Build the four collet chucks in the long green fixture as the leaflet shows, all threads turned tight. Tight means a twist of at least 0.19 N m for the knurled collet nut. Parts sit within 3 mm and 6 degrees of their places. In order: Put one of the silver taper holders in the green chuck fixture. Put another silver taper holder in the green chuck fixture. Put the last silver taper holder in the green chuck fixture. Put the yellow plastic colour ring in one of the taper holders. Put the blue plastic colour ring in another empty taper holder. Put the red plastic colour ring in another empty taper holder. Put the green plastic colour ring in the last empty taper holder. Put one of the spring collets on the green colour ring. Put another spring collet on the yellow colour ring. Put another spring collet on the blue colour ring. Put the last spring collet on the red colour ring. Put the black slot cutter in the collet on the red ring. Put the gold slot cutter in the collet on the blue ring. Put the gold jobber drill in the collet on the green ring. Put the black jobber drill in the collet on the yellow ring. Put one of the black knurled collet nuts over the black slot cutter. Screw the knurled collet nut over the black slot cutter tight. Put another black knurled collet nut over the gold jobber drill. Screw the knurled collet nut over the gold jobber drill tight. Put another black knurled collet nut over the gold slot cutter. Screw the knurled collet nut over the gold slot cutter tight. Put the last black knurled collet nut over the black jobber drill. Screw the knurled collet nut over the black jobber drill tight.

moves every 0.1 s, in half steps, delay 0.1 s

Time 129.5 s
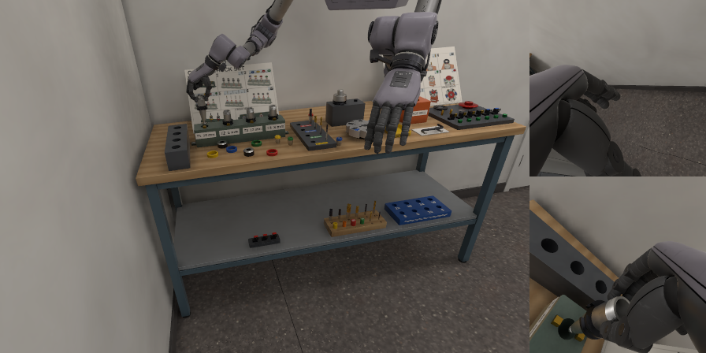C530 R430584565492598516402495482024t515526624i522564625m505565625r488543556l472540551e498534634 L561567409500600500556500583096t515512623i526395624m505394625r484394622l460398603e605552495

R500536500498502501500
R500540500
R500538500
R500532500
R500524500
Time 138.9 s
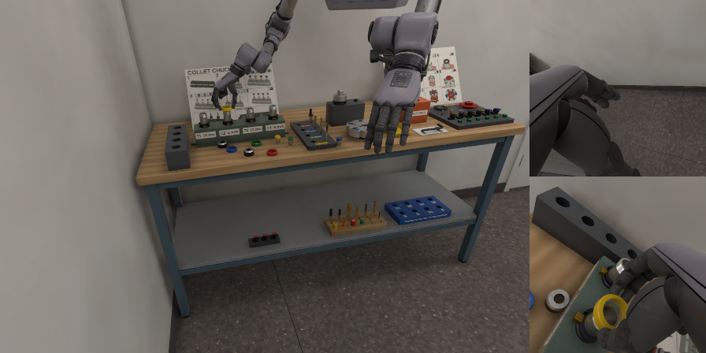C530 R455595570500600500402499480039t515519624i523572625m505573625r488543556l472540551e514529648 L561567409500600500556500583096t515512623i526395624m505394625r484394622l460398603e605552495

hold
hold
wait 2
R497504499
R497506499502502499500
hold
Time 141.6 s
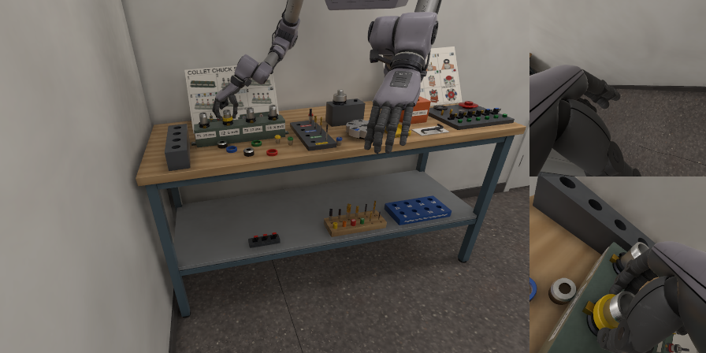C530 R454606570500600501402501481039t515519624i523572625m505573625r488543556l472540551e522538641 L561567409500600500556500583096t515512623i526395624m505394625r484394622l460398603e605552495

hold
Rt500509498i500496499m500496499
Rt500503500i500499500m500499500
Rt500499500i500501500m500501500
R500500500
R500492500t500499500i500501500m500501500
R500484500i500501500m500501500
R500472500t500497500i500503500m500503500
R500464500t500494500i501507500m500507500r500499503l500499502
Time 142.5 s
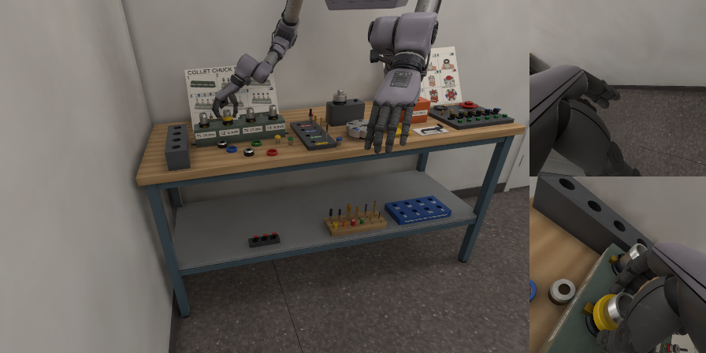C530 R454605570500600501402500481043t515517624i523574625m505575625r488543556l472540551e521538642 L561567409500600500556500583096t515512623i526395624m505394625r484394622l460398603e605552495

R500460500t500491500i501510500m500510500r500499505l500498505
R500464500i501509500r500499505l501498506
R502480499r500499505l500499505
R502494499r500499505l500500503
Rt501500500r500498504l500500502
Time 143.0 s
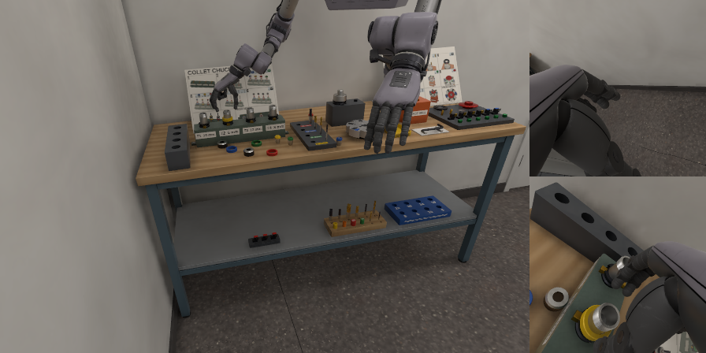C530 R454596570500600501402500481063t514508624i524585625m505585625r488542561l473538557e515531646 L561567409500600500556500583096t515512623i526395624m505394625r484394622l460398603e605552495

Rr500499503
R499496496500498500500t500499500i500501500m500502500
R503484480500488500500t500499500
R508474457500478500500m500501500
R513480429500466500500
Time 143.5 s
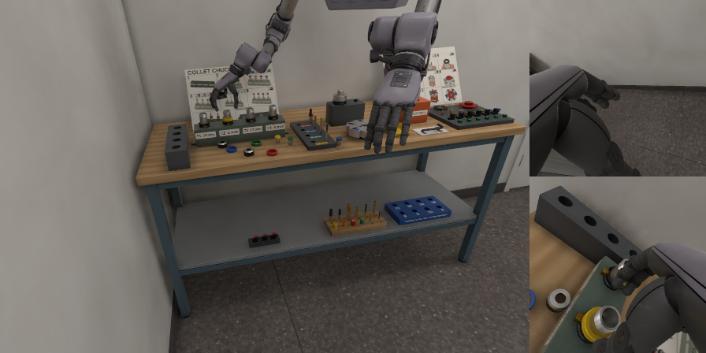C530 R455594568500600501403500477065t515507624i524586625m505587625r489540566l473538559e514531646 L561567409500600500556500583096t515512623i526395624m505394625r484394622l460398603e605552495

R518498409500458500500
R518534409498454501500
R515568424498452501500
R510588452500452500500
R507594472499456498500
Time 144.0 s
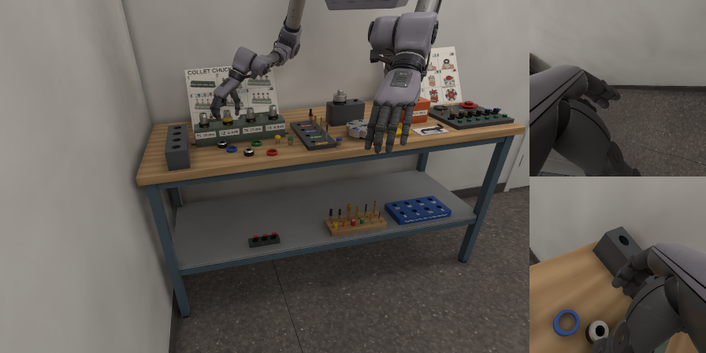C530 R459599546500600501419500442065t515507624i524587625m505587625r489540566l473538559e524548628 L561567409500600500556500583096t515512623i526395624m505394625r484394622l460398603e605552495

R502582489497464499500
R499564498498472501500
R499552503498478501500
R500540500500484500500
R500522500500492500500
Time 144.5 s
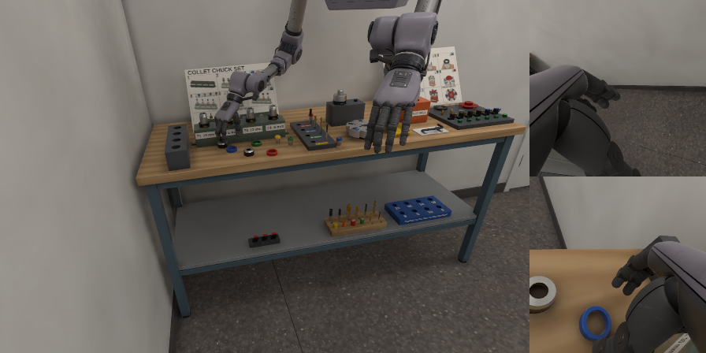C530 R460619542500600500441500419065t515507624i524587625m505587625r489540566l473538559e525552621 L561567409500600500556500583096t515512623i526395624m505394625r484394622l460398603e605552495

R501508502
hold
R501500502500500500500
R500502500t500502500i500498500m500498500
R498514501t500505500i500495500m500495500
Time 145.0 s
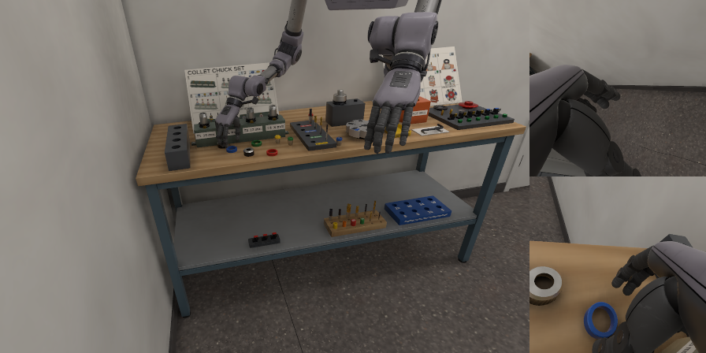C530 R460622542500600500445500417065t515507624i524587625m505587625r489540566l473538559e525552621 L561567409500600500556500583096t515512623i526395624m505394625r484394622l460398603e605552495

R499524503t500505500m500495500
R501524502t500505500i500495500m500495500
R501520502t500504500i500495500m500495500
R500518500t500504500i500495500m500495500
R500516500t500504500i500495500m500495500
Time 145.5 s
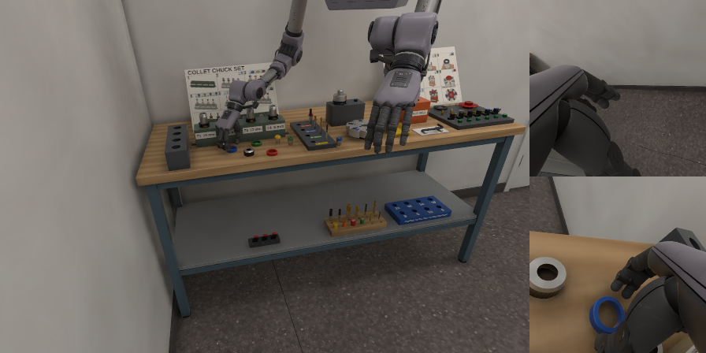C530 R460627543500600500444500417052t515513624i523580625m505580625r489540566l473538559e525553619 L561567409500600500556500583096t515512623i526395624m505394625r484394622l460398603e605552495

R500510500t500504500i500495500m500495500
Rt500504500i500495500m500495500
Rt500504500i500495500m500495500
Rt500499500i500495500m500499500
Rt500504499i500499499m500498499
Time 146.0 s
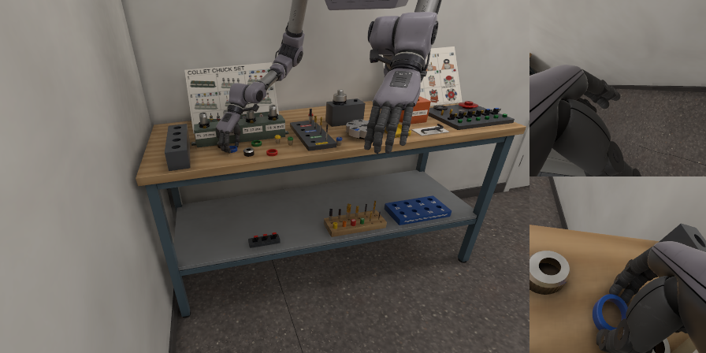C530 R460630543500600500444500417041t515516625i523572626m505573626r489540566l473538559e525554617 L561567409500600500556500583096t515512623i526395624m505394625r484394622l460398603e605552495

Rt501510498i500498499m500497498r500500497l500500498
Rt501513498i500497499m500496498
Rt501512499i500495500m500495499r500500497l500500497
Rm500494499r500500497
Rt500512499i499493499m500493499l500500498
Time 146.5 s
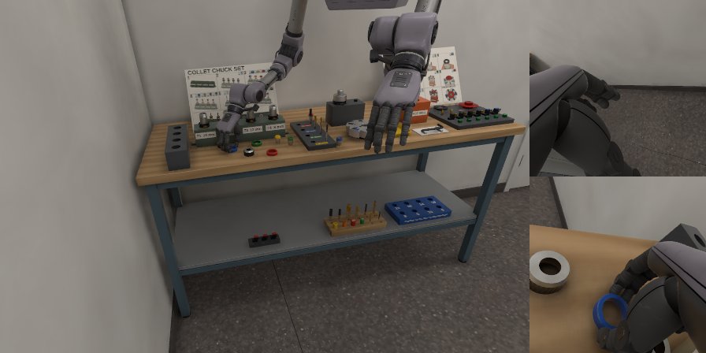C530 R460630543500600500444500417039t515519624i523573625m505573625r489541563l473538556e526554617 L561567409500600500556500583096t515512623i526395624m505394625r484394622l460398603e605552495

R500494500t500512498m500492498r500500497l500500498
R498470501500504500500r500501497l500500498
R498442501500510500500
R494416502500518500500t502513498m500493498r500501497l500501498
R492406507500522500500
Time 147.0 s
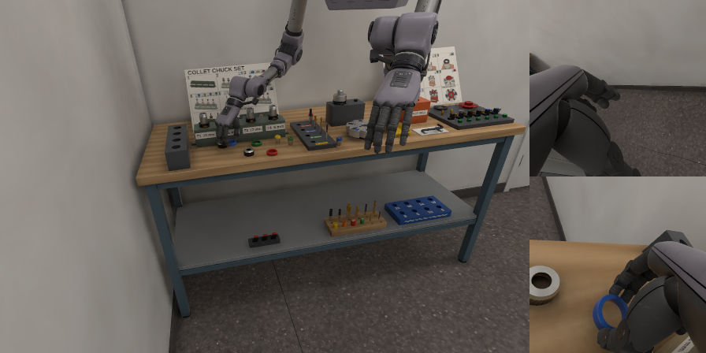C530 R459618543500600500438500421039t515518624i523572625m505572625r488542558l473538553e525551622 L561567409500600500556500583096t515512623i526395624m505394625r484394622l460398603e605552495

R483400512500524500500
R473404520499524498500r500501499l500501499
R458416530500524500500
R443430542502524499500
R432458552502524499500
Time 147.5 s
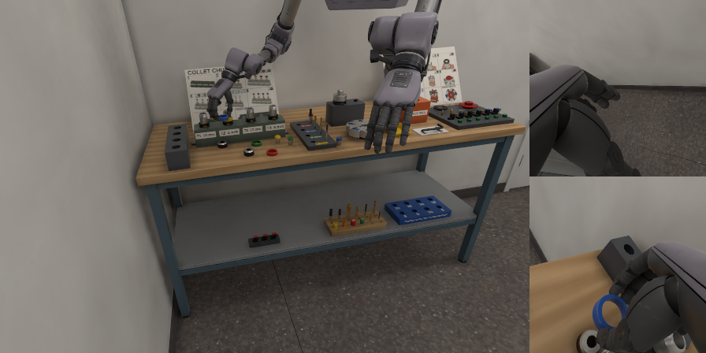C530 R452595549500600500423500436039t515518625i523572625m505572625r488543556l472539552e514542634 L561567409500600500556500583096t515512623i526395624m505394625r484394622l460398603e605552495

R423482557500522500500
R427498556500520500500
R438506546500518500500
R453516536500516500500
R467520527500512500500
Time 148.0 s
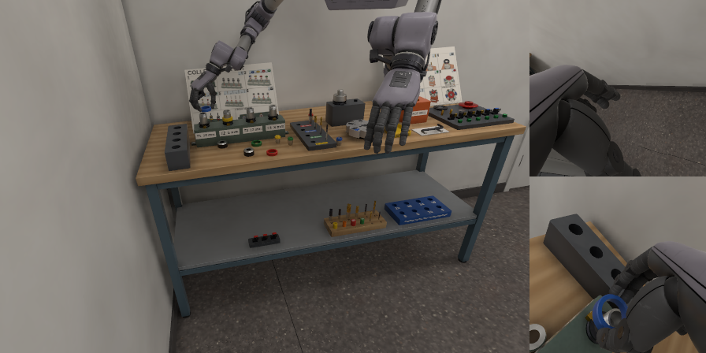C530 R433593563500600500412500452039t515518625i523572625m505572625r488543556l472539552e491518644 L561567409500600500556500583096t515512623i526395624m505394625r484394622l460398603e605552495

R484514514
R495504504501502502500
hold
hold
hold
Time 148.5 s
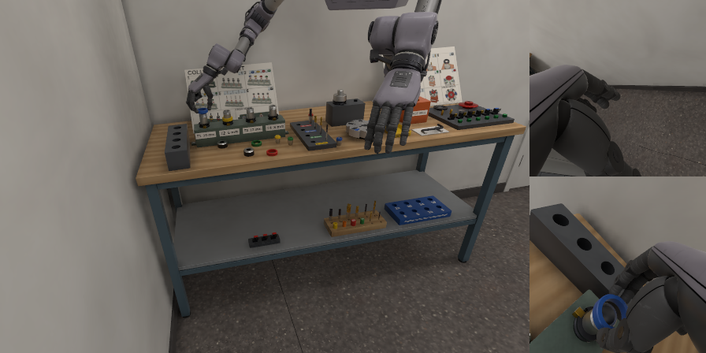C530 R430595565500600500410500456039t515518625i523572625m505572625r488543556l472539552e491519643 L561567409500600500556500583096t515512623i526395624m505394625r484394622l460398603e605552495

hold
R502500499
hold
hold
Rt500513498l500501499
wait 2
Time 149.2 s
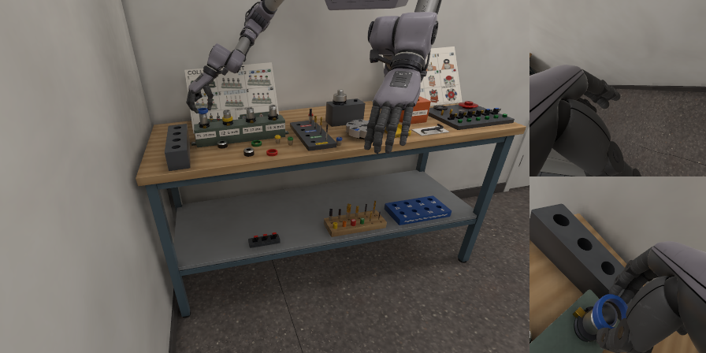C530 R430595565500600500410500455039t515518625i523572625m505572625r488543556l472540551e491519643 L561567409500600500556500583096t515512623i526395624m505394625r484394622l460398603e605552495

R499502498
R499504498
R499506498
R499506498
R499508498
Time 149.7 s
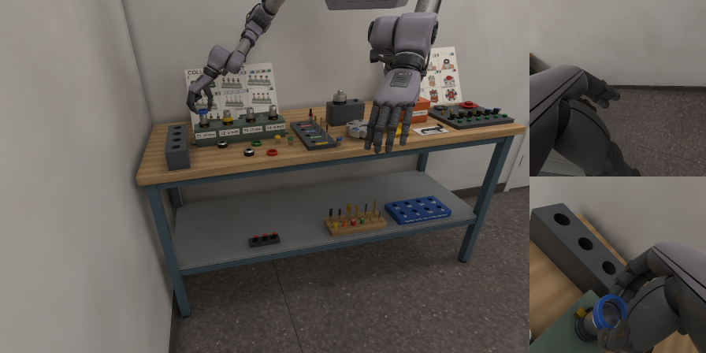C530 R430596565500600500410500455039t514518624i523572625m505572625r488543556l472540551e492521643 L561567409500600500556500583096t515512623i526395624m505394625r484394622l460398603e605552495

R500510500
R500510500
R500510500
R500510500
R500512500
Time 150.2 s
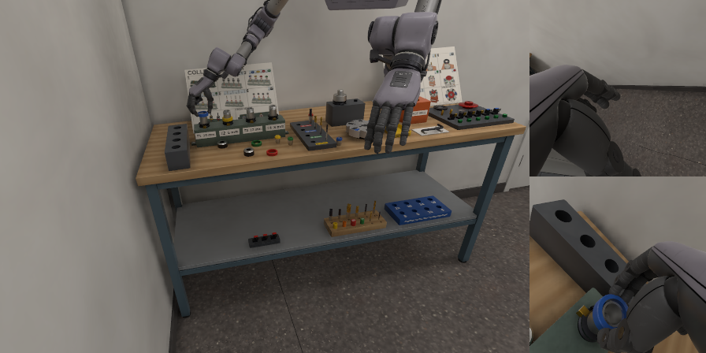C530 R430598565500600500410500455039t514518624i523572625m505572625r488543556l472540551e495525641 L561567409500600500556500583096t515512623i526395624m505394625r484394622l460398603e605552495

R500512500
R500510500
R500510500
R500512500t502513498m500494499
R500512500
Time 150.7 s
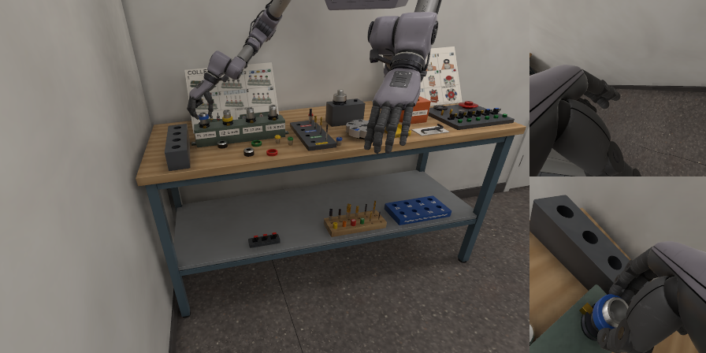C530 R430602565500600500411500455039t514518624i523572625m505572625r488543556l472540551e497528640 L561567409500600500556500583096t515512623i526395624m505394625r484394622l460398603e605552495

R500510500
R500510500
R500510500
R500512500
R500512500
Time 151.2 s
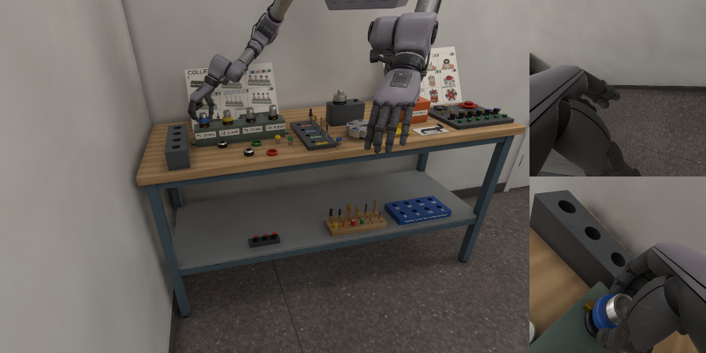C530 R430605565500600500410500455039t515518625i523572625m505572626r488543556l472540551e500532638 L561567409500600500556500583096t515512623i526395624m505394625r484394622l460398603e605552495

R500508500
hold
hold
R500500500499500498500t501510498i500495499m500495498
Rt500503500i500498500m500498500
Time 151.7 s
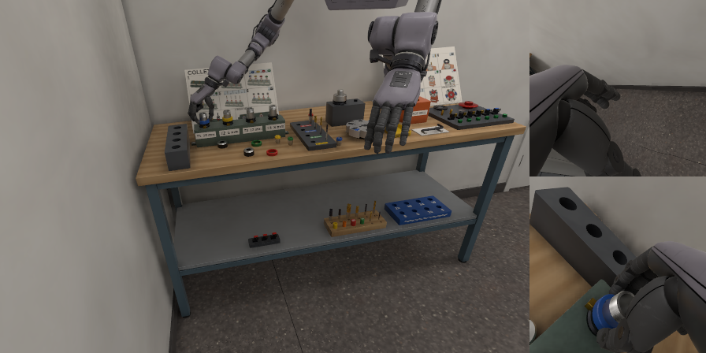C530 R430606565500600500410500455039t515518625i523572625m505572626r488543556l472540551e501533637 L561567409500600500556500583096t515512623i526395624m505394625r484394622l460398603e605552495

Rt500499500i500501500m500501500
R500498500
R500484500i500501500m500501500
R500468500t500499500i500501500m500501500
R498454501t500497500i500503500m500503500
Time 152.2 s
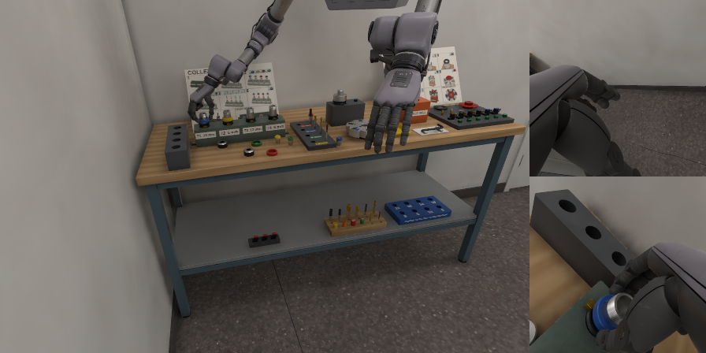C530 R430604565501600500410501455042t515517625i523574626m505574626r488543556l472540551e499532638 L561567409500600500556500583096t515512623i526395624m505394625r484394622l460398603e605552495

R498450501t500493500i501507500m500508500r500499503l500499502
R500468500t500492500i501510500m500510500r500498506l501498505
Rt500493500i501509500m500509500r500497507l501498506
R502500499t500497500r500499505l500498505
Rr500500504l500499504
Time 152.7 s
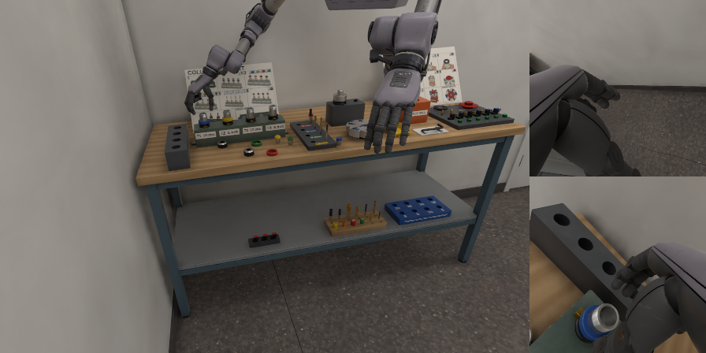C530 R430596565501600500410501455063t515508625i524585626m505586626r489540563l473538557e492521643 L561567409500600500556500583096t515512623i526395624m505394625r484394622l460398603e605552495

R502498499t500499500i500501500
R518488491500492500500i500501500r500500502
R538478482500482500500
R562478471500472500500
R582488462500466500500
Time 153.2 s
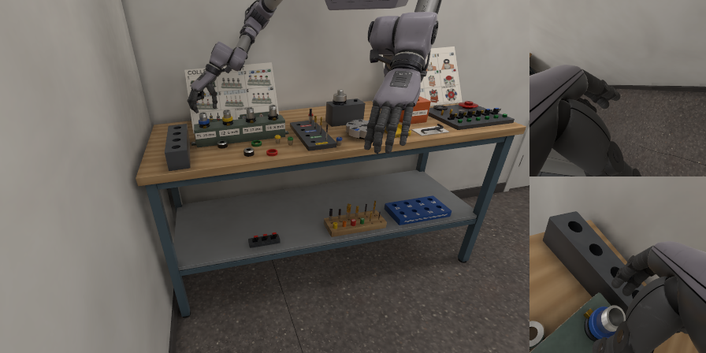C530 R438592561500600500417500445065t515507625i524586626m505586626r489540566l473537559e491516645 L561567409500600500556500583096t515512623i526395624m505394625r484394622l460398603e605552495

R598496452500460500500
R601498449498458501500
R605498448499456498500
R605500450499456498500
R608502446500454500500
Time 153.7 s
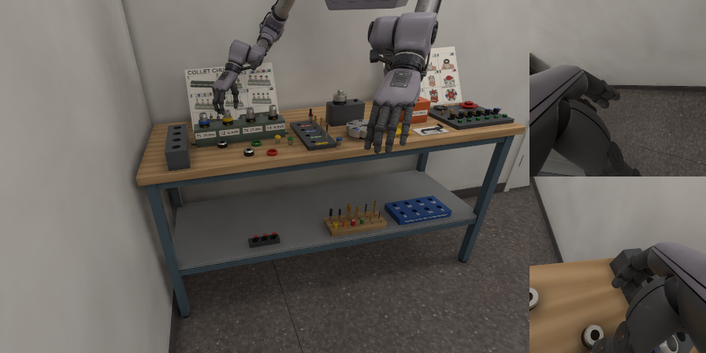C530 R462591549500600500441500419065t515507625i524586626m505586626r489540566l473537559e507530644 L561567409500600500556500583096t515512623i526395624m505394625r484394622l460398603e605552495

R607504449500456500500
R605514448499456498500
R599528450499456498500
R588552456499456498500
R575574465501456497500
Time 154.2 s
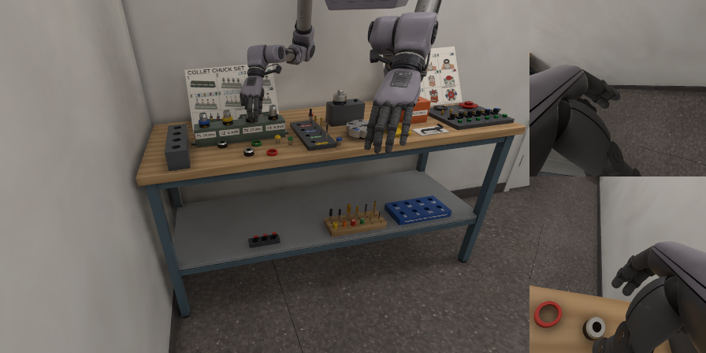C530 R493598534499600500483499401065t515507625i524586626m505586626r489540566l473537559e545552621 L561567409500600500556500583096t515512623i526395624m505394625r484394622l460398603e605552495

R551584475501460497500
R531582485499466498500
R514568493500474500500
R508554497500480500500
R504542499500484500500
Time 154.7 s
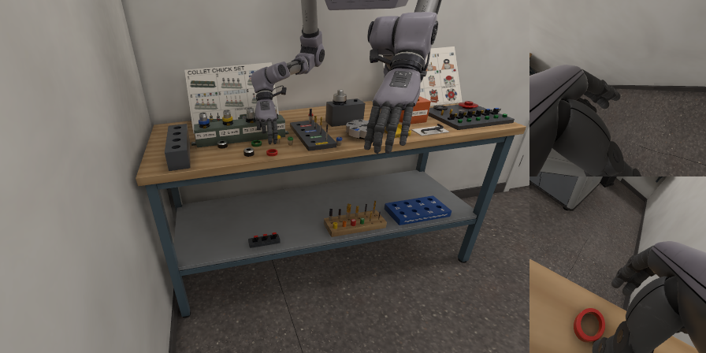C530 R501616530499600500511500401065t515507625i524586626m505586626r489540566l473537559e549555613 L561567409500600500556500583096t515512623i526395624m505394625r484394622l460398603e605552495

R500534500500488500500
R500520500500492500500
hold
hold
hold
R499512504499500498500t500503500i500497500m500496500
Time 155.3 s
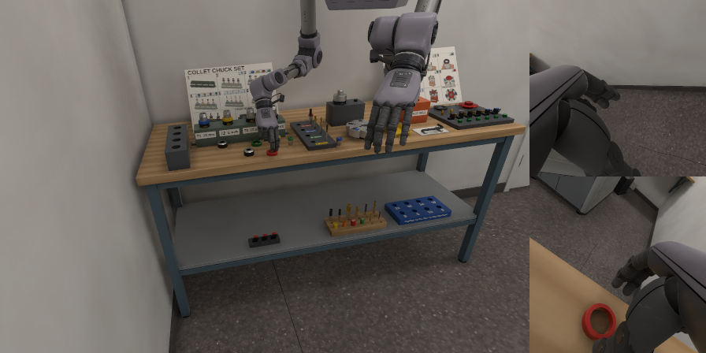C530 R501622530499600500519500402065t515507625i524586626m505586626r489540566l473537559e546556612 L561567409500600500556500583096t515512623i526395624m505394625r484394622l460398603e605552495

R500526506t500504500i500496500m500495500
R499526504i500496500m500495500
R501520502t500504500i500495500m500494500
R500516500t500504500i500495500m500494500
R500516500t500504500i500495500m500494500
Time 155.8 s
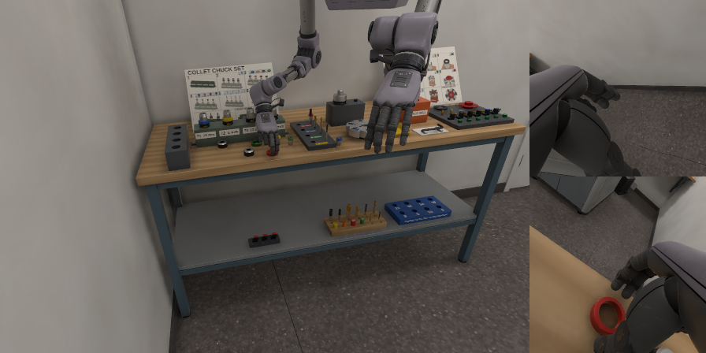C530 R501628531500600500519500402054t515511625i524581626m505579626r489540566l473537559e545556611 L561567409500600500556500583096t515512623i526395624m505394625r484394622l460398603e605552495

R502510499t500504500i500495500m500494500
Rt500504500i499495500m500494500
R500500500t500504500i499495500m500494500
Rt500500499i499494500m500498499
Ri499494500
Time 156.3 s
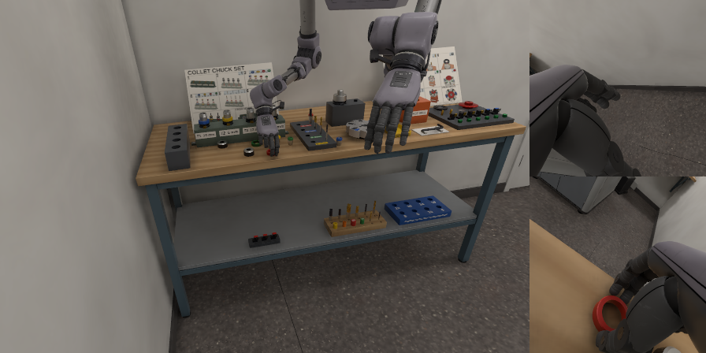C530 R501630531500600500519500402042t515516625i523574626m505572626r489540566l473537559e545556611 L561567409500600500556500583096t515512623i526395624m505394625r484394622l460398603e605552495

Ri499494500
Rt500504500i500499499m500498499
Rt501511500i500498499m500495499r500500498l500500499
Rt501515499i500496499m500494499r500500497l500500497
Rt501513499
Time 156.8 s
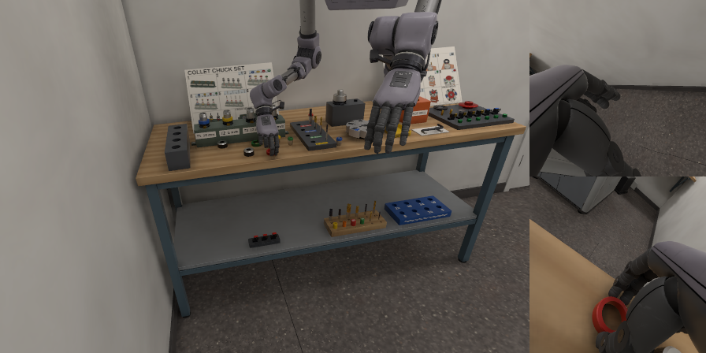C530 R501630531500600500519500402040t515516624i523570625m505570625r489540565l473537559e545556611 L561567409500600500556500583096t515512623i526395624m505394625r484394622l460398603e605552495

R500496500500502500500t501513498i499493499m500492498r500500497
R498470501500514500500r500500497l500500498
R499442503500526500500l500500498
R498426507500538500500t501514498r500500497l500500498
R497420510500548500500i499493498l500501498
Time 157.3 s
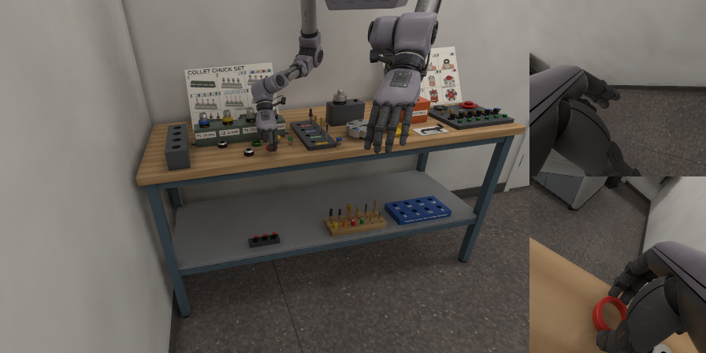C530 R501623531500600500509500400039t515516624i522570626m505570625r489540561l473537555e548555613 L561567409500600500556500583096t515512623i526395624m505394625r484394622l460398603e605552495

R492418513500552500500r500501497l500501498
R488420521500552500500l500501498
R482426532500550500500
R479434542500550500500r500501499l500501499
R473444554502552499500
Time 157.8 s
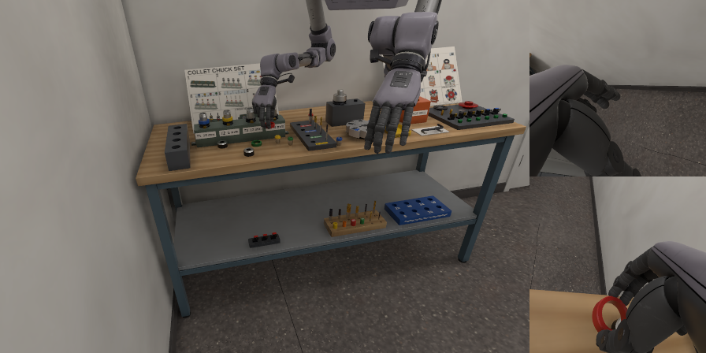C530 R498599538500600499458499409039t515516625i522569625m505570625r488541557l473539552e563549618 L561567409500600500556500583096t515512623i526395624m505394625r484394622l460398603e605552495

R468460565502552499500
R462476571501552502500r500501499l500501499
R460490574501552502500
R459498576502552499500
R459502576502552499500
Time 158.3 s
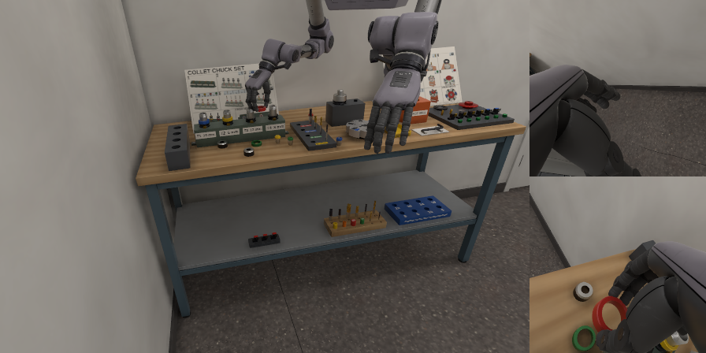C530 R489591554500600499423500436039t515516625i522569625m505570625r488543556l472540551e560543632 L561567409500600500556500583096t515512623i526395624m505394625r484394622l460398603e605552495

R462506571503548501500
R466512565503544501500
R473516554501536502500
R478518540501528502500
R488514521503516501500
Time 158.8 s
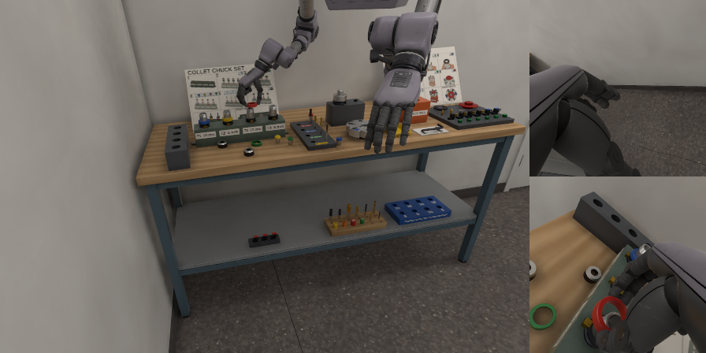C530 R479593573500600499403500476039t515516625i522569625m505570625r488543556l472540551e545532649 L561567409500600500556500583096t515512623i526395624m505394625r484394622l460398603e605552495

hold
hold
R500500500500500500500
hold
hold
hold
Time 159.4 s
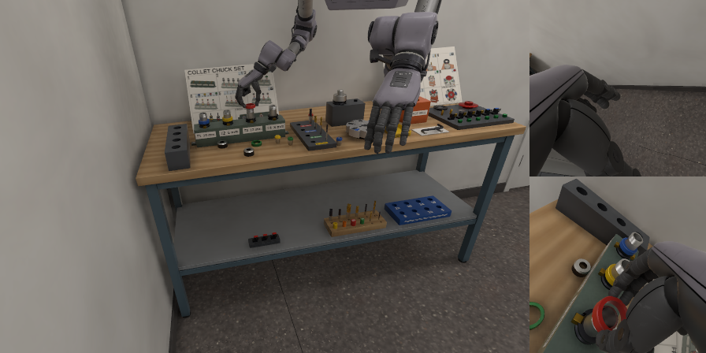C530 R479595574500600499402500481039t515516625i522569625m505570625r488543556l472540551e545532649 L561567409500600500556500583096t515512623i526395624m505394625r484394622l460398603e605552495

R500502500503500501500
R499504498504500501500
R499504498506500500500
R497506499507500502500
R498508501
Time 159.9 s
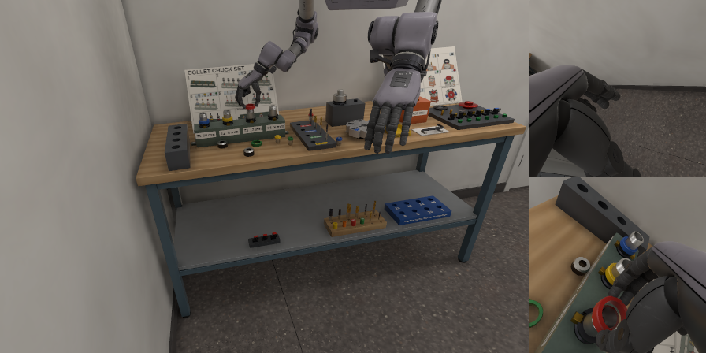C530 R478595574499600503402500481039t515516625i522569625m505570625r488543556l472540551e546534646 L561567409500600500556500583096t515512623i526395624m505394625r484394622l460398603e605552495

R500510500
R500508500
R500510500
R500510500
R500510500
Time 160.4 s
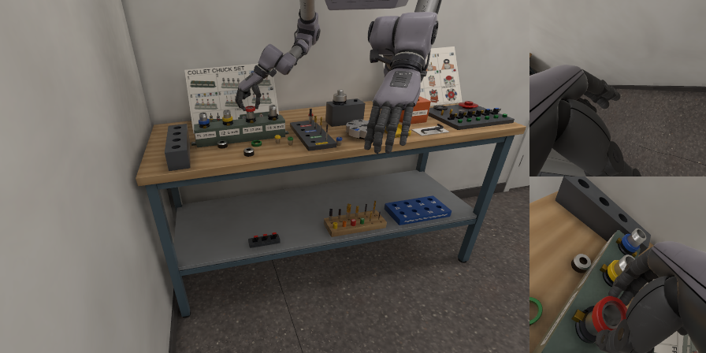C530 R478598574499600504402500481039t515516625i522569625m505570625r488543556l472540551e548536644 L561567409500600500556500583096t515512623i526395624m505394625r484394622l460398603e605552495

R500510500
R500510500
R500510500
R500510500
R500510500
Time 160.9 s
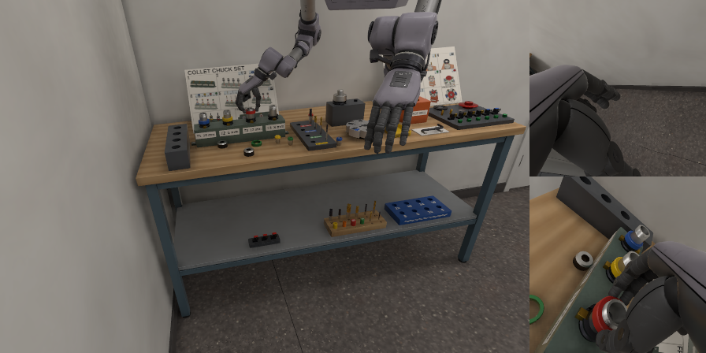C530 R478601574499600504402500481039t515516625i522569625m505570625r488543556l472540551e549537643 L561567409500600500556500583096t515512623i526395624m505394625r484394622l460398603e605552495

R500510500
R500510500
R500510500
R500510500
R500510500t500515498i500494499m500492497
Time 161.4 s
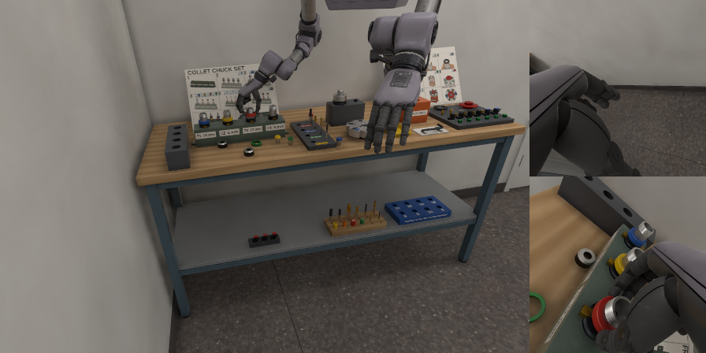C530 R478604574499600504402500481039t515516625i522569625m505570625r488543556l472540551e550538642 L561567409500600500556500583096t515512623i526395624m505394625r484394622l460398603e605552495

R500510500
R500508500
R500504500
R500502500
hold
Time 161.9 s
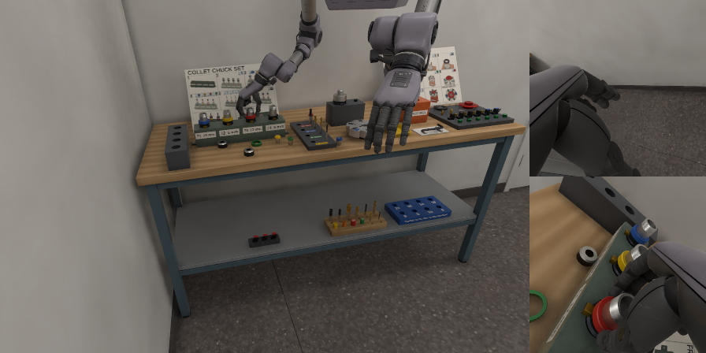C530 R478606574499600504402500481039t514516625i522569625m505570625r488543556l472540551e550538641 L561567409500600500556500583096t515512623i526395624m505394625r484394622l460398603e605552495

hold
Rt501511498i500496499m500494498
Rt500504500i500499500m500498500
Rt500499500i500501500m500501500
R500498500
R500484500i500501500
R500468500t500499500i500501500m500501500
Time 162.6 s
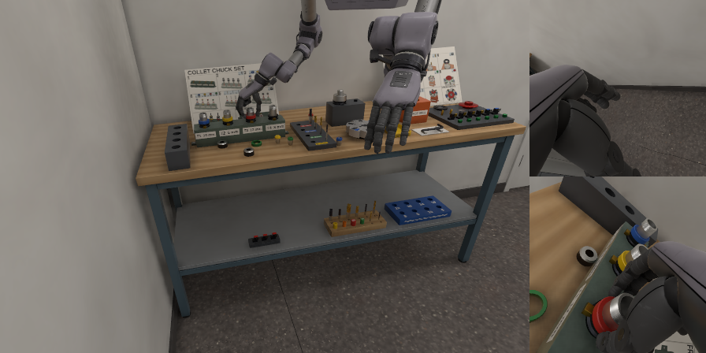C530 R478606574499600504402500481042t514514625i523571626m505571626r488543556l472540551e550538641 L561567409500600500556500583096t515512623i526395624m505394625r484394622l460398603e605552495

R500454500t500497500i500503500m500503500
R500450500t500494500i501508500m500509500r500499503l500499502
R500468500t501493500i501512500m500511500r500499505l500499504
R500488500t501493500i501511500m500511500r500499505l500499504
Rt501497500r500499506l500499505
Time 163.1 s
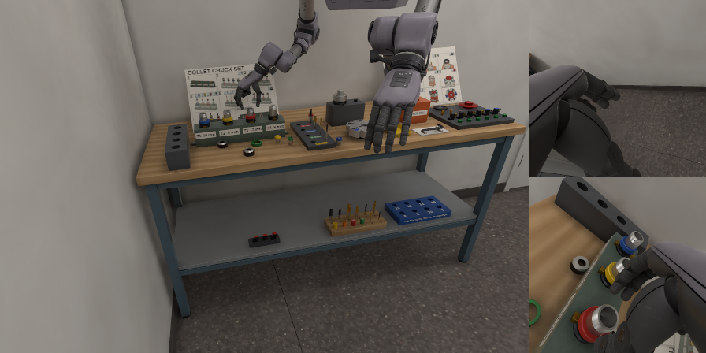C530 R478595574499600504402500481058t514508625i524581626m505581626r488542559l473539554e547535645 L561567409500600500556500583096t515512623i526395624m505394625r484394622l460398603e605552495

Rt501500500r500499505l500499504
R499498498500498500500t500501500i500502500m500502500r500499504l500499504
R496482484499490498500r500499502
R493466469499478498500
R489468453503460497500
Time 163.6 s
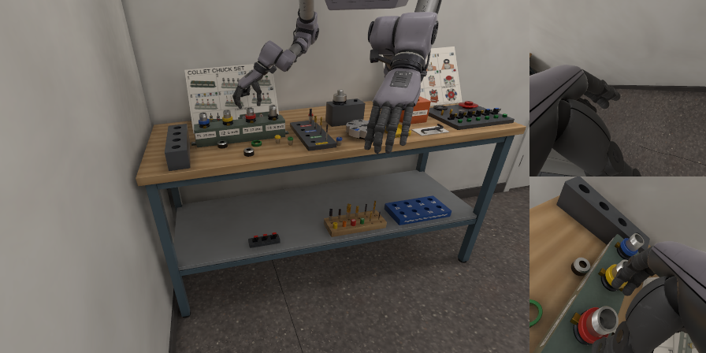C530 R478594573499600504403500478065t515507625i524586626m505587626r489540565l473538559e546535646 L561567409500600500556500583096t515512623i526395624m505394625r484394622l460398603e605552495

R487482447508448493500
R486494450514444493500
R489502457517442494500
R492510465517442494500
R492512471517444494500
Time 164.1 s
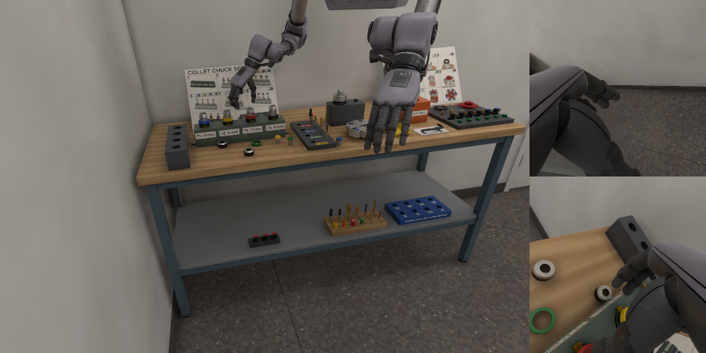C530 R475590560501599514424510436065t515507625i524586626m505587625r489540566l473538559e531539642 L561567409500600500556500583096t515512623i526395624m505394625r484394622l460398603e605552495

R491516476517442494500
R493518481515444495500
R495520485515444495500
R496522489515442495500
R499522490513442493500
